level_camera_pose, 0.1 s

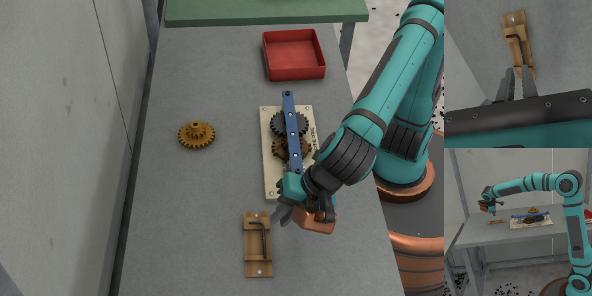R 91 873 603, -50 87 0, 87 50 0, 14. Camera 971, -3 73 68, 100 4 0
R523718401450587500587550500014

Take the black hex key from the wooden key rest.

R521726401450587500587550499014
